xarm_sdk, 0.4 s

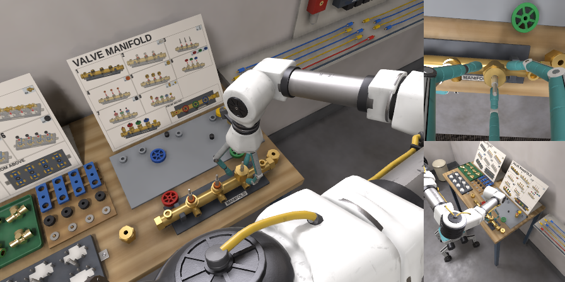R 359 -401 67, 0 0 -100, -32 -95 0, 47, tips 0 -30 199, 26 15 200, -26 15 200. Base. Camera 10 -193 769, 55 -20 -81, -38 -92 -3
arm.set_servo_cartesian([358.6, -401.0, 67.4, 179.7, 0.1, -18.7])
arm.set_gripper_position(229)
arm.move_thumb(0.0, -30.1, 199.4)
arm.move_index(25.9, 14.7, 199.9)
arm.move_middle(-26.1, 14.9, 199.9)
base.move(0.0, 0.0, 0.0)

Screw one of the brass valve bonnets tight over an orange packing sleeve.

arm.set_servo_cartesian([358.6, -401.3, 67.7, 180.2, -0.1, 10.5])
arm.set_gripper_position(96)
arm.move_thumb(0.0, -21.3, 199.4)
arm.move_index(17.6, 9.7, 199.9)
arm.move_middle(-17.7, 9.9, 199.9)
base.move(0.0, 0.1, 0.0)
